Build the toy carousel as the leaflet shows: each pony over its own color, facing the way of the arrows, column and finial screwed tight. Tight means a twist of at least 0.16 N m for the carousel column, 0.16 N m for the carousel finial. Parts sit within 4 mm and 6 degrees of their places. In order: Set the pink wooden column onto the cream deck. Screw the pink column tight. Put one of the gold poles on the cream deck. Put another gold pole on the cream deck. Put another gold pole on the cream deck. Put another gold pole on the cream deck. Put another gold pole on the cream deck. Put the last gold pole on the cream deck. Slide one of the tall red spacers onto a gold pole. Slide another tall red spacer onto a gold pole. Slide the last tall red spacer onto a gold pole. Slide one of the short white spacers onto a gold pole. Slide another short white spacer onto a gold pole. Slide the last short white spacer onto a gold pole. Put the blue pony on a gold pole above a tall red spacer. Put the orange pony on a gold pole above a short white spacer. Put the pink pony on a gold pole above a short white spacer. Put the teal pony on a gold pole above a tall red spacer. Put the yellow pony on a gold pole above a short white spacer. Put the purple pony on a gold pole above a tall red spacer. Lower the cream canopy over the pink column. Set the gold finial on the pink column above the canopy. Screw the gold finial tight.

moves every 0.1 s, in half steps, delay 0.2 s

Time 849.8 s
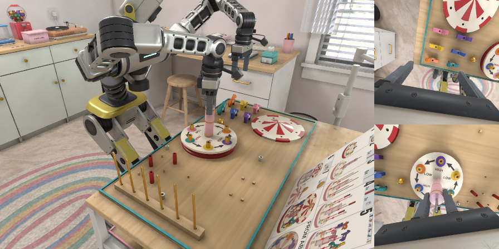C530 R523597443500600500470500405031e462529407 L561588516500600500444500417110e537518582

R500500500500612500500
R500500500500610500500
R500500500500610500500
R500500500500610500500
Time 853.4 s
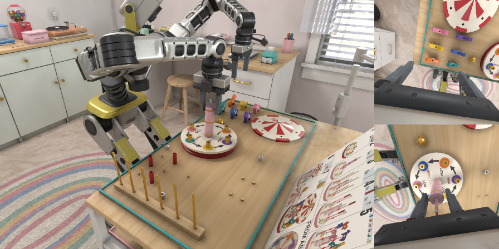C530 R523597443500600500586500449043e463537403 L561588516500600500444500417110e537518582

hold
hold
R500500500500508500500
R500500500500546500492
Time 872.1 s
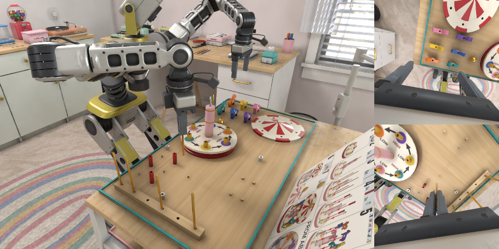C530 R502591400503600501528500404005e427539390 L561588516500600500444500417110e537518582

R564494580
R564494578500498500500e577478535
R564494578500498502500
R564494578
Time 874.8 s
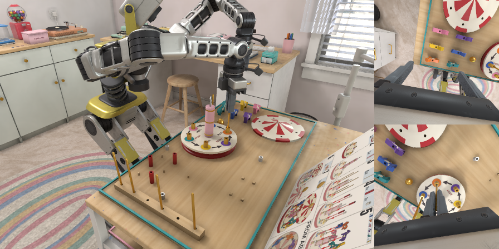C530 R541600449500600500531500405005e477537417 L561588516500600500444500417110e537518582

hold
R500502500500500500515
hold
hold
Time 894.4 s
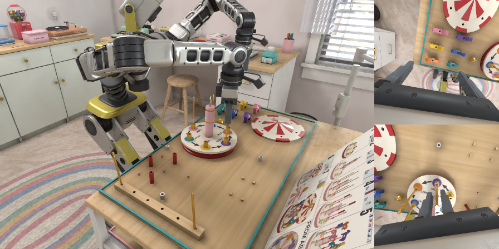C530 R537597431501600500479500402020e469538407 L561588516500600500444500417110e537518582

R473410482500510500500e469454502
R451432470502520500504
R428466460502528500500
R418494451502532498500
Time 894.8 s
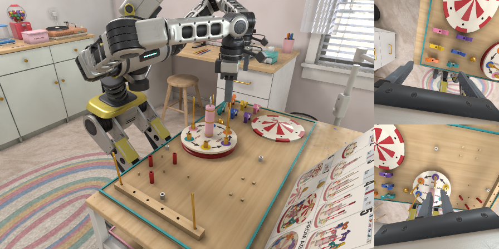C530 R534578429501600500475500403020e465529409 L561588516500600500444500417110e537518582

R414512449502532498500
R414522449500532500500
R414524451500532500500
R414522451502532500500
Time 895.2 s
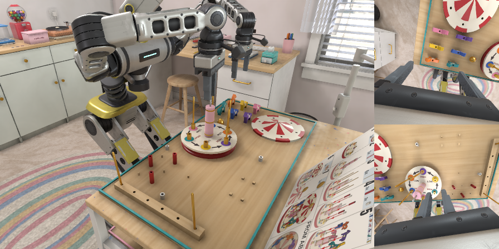C530 R518574419503600501454502411024e447528400 L561588516500600500444500417110e537518582

R414522449502534500500
R414522451502534500500e405528484
R414522451502532500500e406532490
R414520451500532498500e409540495
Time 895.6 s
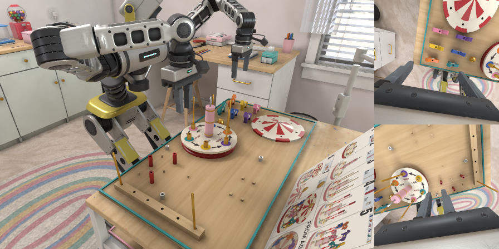C530 R499579408504600501434503425024e427533392 L561588516500600500444500417110e537518582

R414522449500532500500
R414522449502532500500
R416522451502532500500
R416520451500532500500
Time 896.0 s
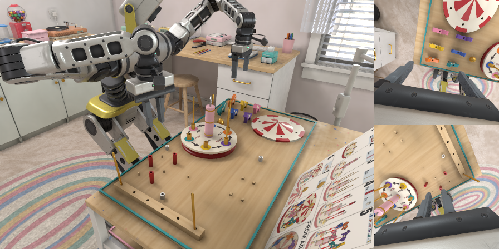C530 R480584397505600501417505444024e406542391 L561587516500600500444500417110e537518582

R420520452500532500500
R434516461500526500500
R458510476500516500500
R476506485500508500500
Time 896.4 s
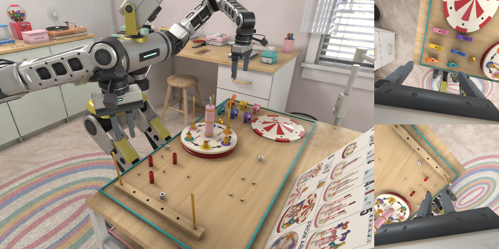C530 R462589386506600501406506466024e390555394 L561588516500600500444500417110e537518582

R489504492
R494502497500502502500
hold
R500500500500500500500
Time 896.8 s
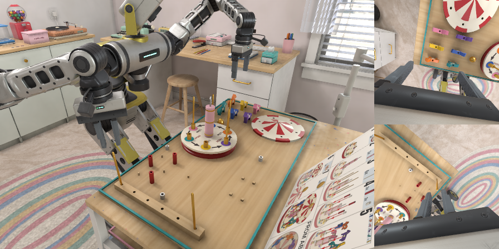C530 R455590382507600501404507474024e385560396 L561588516500600500444500417110e537518582

hold
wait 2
R502526500
R504552501
R506568501
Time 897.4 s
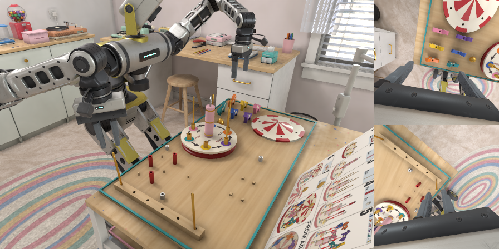C530 R455590382506600501404506474024e385560396 L561588516500600500444500417110e537518582

R506568501
R504558501
R504540499500498498500
R502520500
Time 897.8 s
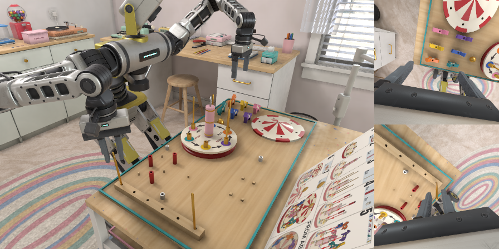C530 R456604382506600501404506474024e384562397 L561588516500600500444500417110e537518582

R500504500500500500500
hold
R500500500500500500476
R500500500
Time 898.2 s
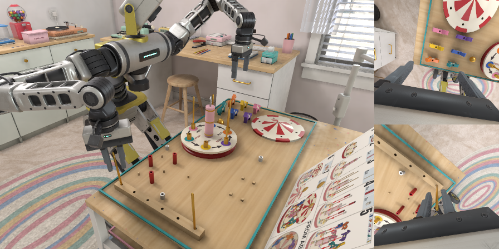C530 R456609382507600501404507473024e383563398 L561588516500600500444500417110e537518582

hold
hold
hold
hold
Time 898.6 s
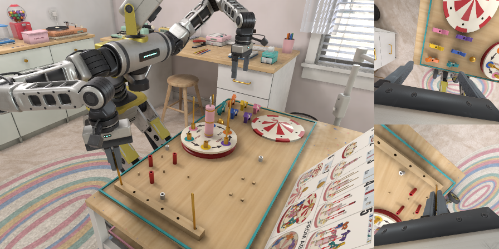C530 R456609382507600501404507473005e383563398 L561588516500600500444500417110e537518582

R498478500
R498458500
R498448500
R500446502
R515448517500506500500
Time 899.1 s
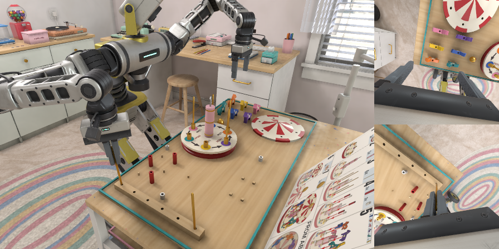C530 R456603382507600501404507473005e383563397 L561588516500600500444500417110e537518582

R534458537500510502500
R552476557500512502500e542454484
R562492567502516502500e550446481
R566498572502518502500e561448481
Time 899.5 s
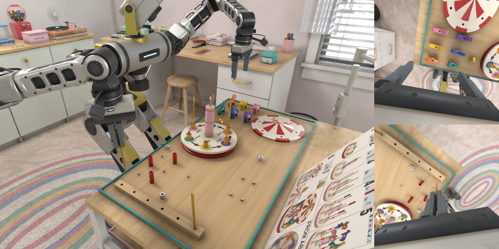C530 R461593388506600500403506478005e387559395 L561588516500600500444500417110e537518582

R567502574502518502500e571450483
R567502574502518502500e576446488
R569502575502518502500
R569502575502518500500
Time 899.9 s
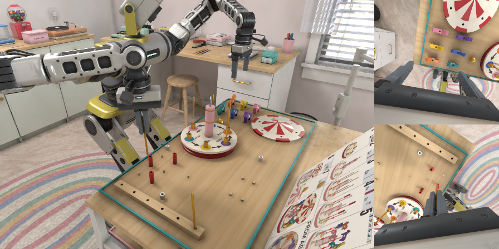C530 R475593404504600500400504492005e400547391 L561588516500600500444500417110e537518582

R569500575500518500500
R567500574502518502500
R567500574502518502500e595456523
R566500570502518500500
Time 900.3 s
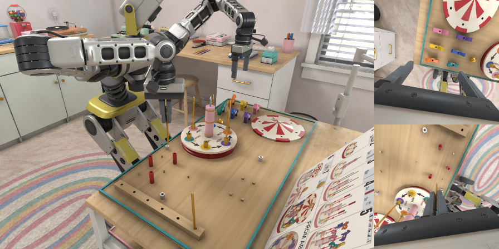C530 R490593420502600499400502505005e420536391 L561588516500600500444500417110e537518582

R559500564500516500500
R542500547500512500500
R527500530502508500500
R514500513
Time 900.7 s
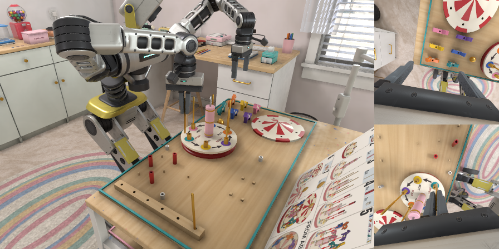C530 R503593435500600499402500518005e440528397 L561588516500600500444500417110e537518582

R507500505
hold
hold
hold
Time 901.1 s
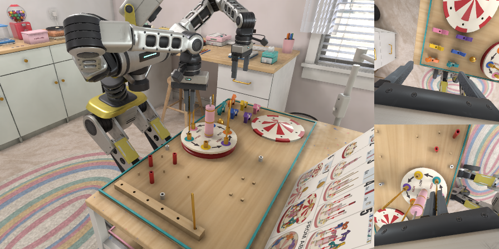C530 R506593437500600500402500520005e445527399 L561588516500600500444500417110e537518582

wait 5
R500508500498500500500
R498514500498502500500
R498520500
R500522500
R500522500
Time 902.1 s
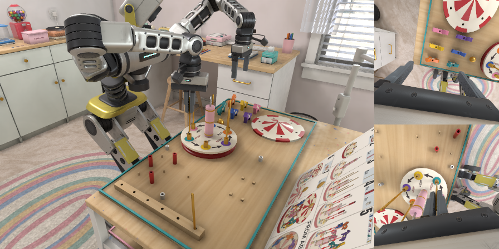C530 R505595437500600500402500521005e446527399 L561588516500600500444500417110e537518582

R500520500
R500520500
R500518500
R500512500
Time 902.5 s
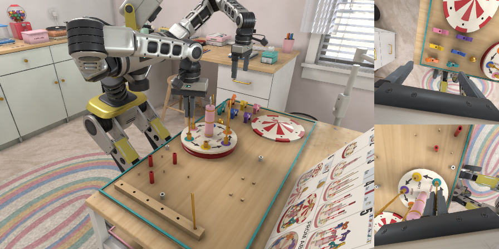C530 R505599437500600500402500521005e447529398 L561588516500600500444500417110e537518582

hold
hold
R500502500500500500515
hold
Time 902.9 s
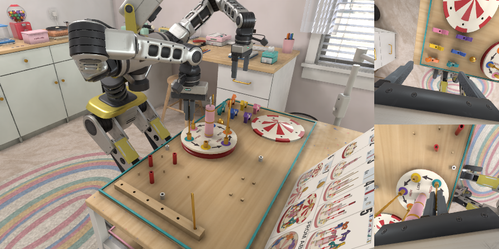C530 R505602437500600500402500521005e447530398 L561588516500600500444500417110e537518582

hold
hold
R500484500
R500456500
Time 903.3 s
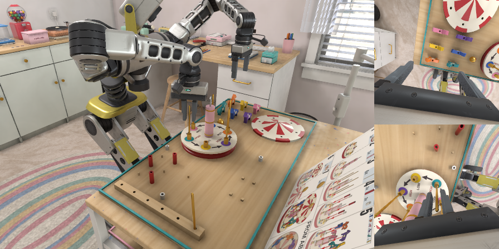C530 R505602437500600499402500521020e447530398 L561588516500600500444500417110e537518582

R498430491500502500500
R494416476502508500500
R489424453504516499500
R485448430505524497500
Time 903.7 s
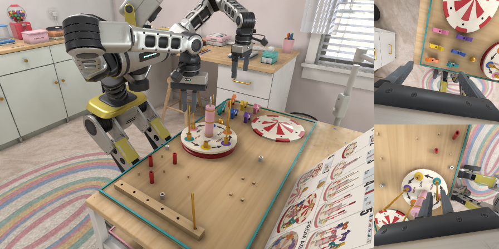C530 R505591436500600500403500522020e445527399 L561588516500600500444500417110e537518582

R480476413507530497504e440510482
R478498404507534497500
R478508404507534497500
R480512402507532497500
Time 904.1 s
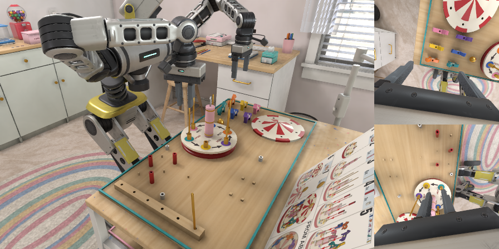C530 R502581420503600504409501541024e433527396 L561588516500600500444500417110e537518582

R486512404507532497500
R490512402505534497500
R499510402505536495500
R507512402505534495500
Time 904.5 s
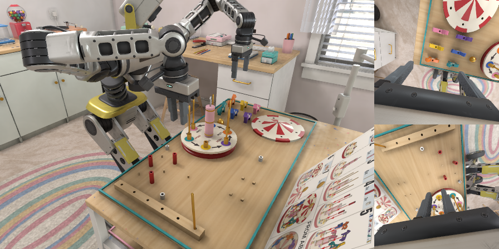C530 R498584399507599509422500562024e423534392 L561588516500600500444500417110e537518582

R513512401505534495500
R521512402503534494500
R527510403503534493500
R529510402503532493500
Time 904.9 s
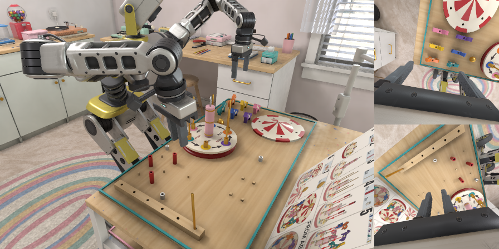C530 R500586377513599511441499581024e423538390 L561588516500600500444500417110e537518582

R529510404501532494500
R528510410501532494500
R524506427501526494500
R517504452501516496500
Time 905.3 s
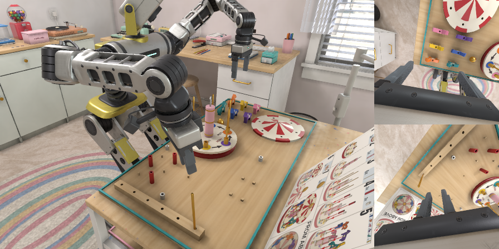C530 R505589356520598509463499593024e433541390 L561588516500600500444500417110e537518582

R511502474500508498500
R507502487500504498500
R503500494
R502500498
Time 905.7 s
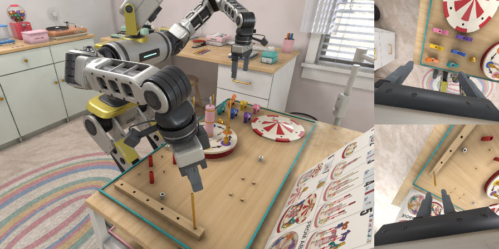C530 R508590346523597509473498596024e444544392 L561588516500600500444500417110e537518582

hold
hold
hold
hold
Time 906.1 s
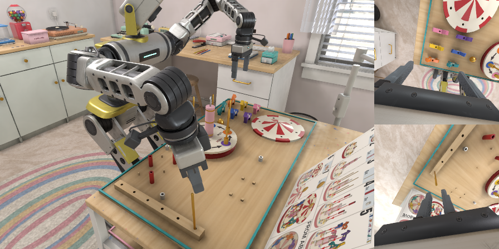C530 R509590346523597508473498596024e445544392 L561588516500600500444500417110e537518582

R496524501497502495500
R493550503496502491500
R495568503e460518488
R502572502e487522493
R504562501500500498500e499522494
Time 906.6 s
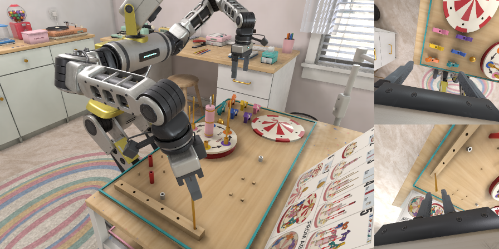C530 R508597346527596506474501597024e439546390 L561588516500600500444500417110e537518582

R502544498
R502522500
hold
hold
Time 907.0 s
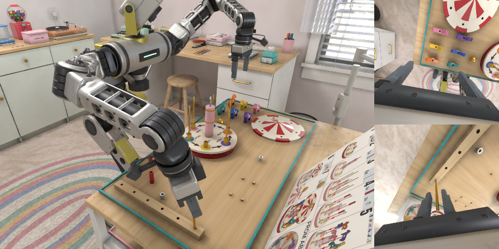C530 R508609346528596506474501597024e438550389 L561588516500600500444500417110e537518582

R500500500500500500476
hold
hold
hold
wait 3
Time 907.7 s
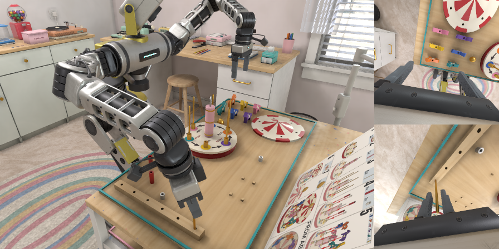C530 R509609346528596506474501597006e438550389 L561588516500600500444500417110e537518582

hold
R498476500
R498454502
R500448518500494500500
R504460542500486502500
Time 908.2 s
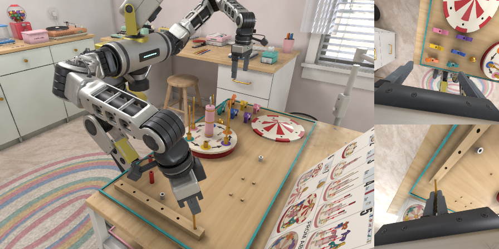C530 R509607346528596507474501597005e438550389 L561588516500600500444500417110e537518582

R511474571500478502500
R514486596500472502500
R516490609500468502500
R517490609500466502500
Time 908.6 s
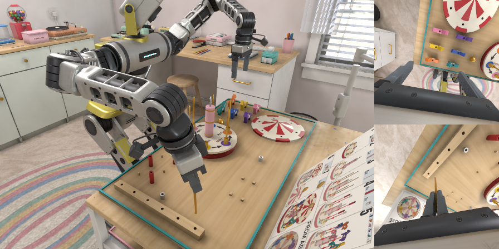C530 R509598355527596508465501594005e434545389 L561588516500600500444500417110e537518582

R517492609500466502500
R517494609499468504500e507480507
R517492609500468502500
R518492607500468502500
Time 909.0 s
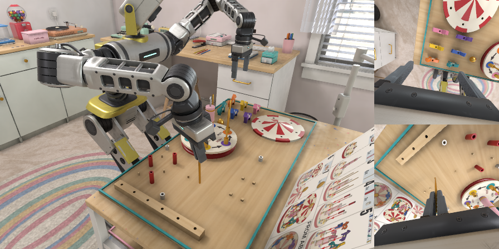C530 R513596379522597513443502582005e431542390 L561588516500600500444500417110e537518582

R518492607500466502500
R518490607500466502500
R516492605500468502500
R514492596500472502500
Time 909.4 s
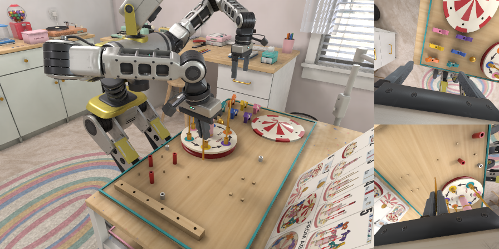C530 R517595403517597517425502566005e435538391 L561588516500600500444500417110e537518582

R511496571500478502500
R508496542502486502500
R504498521502494500500
R502498511500498500500
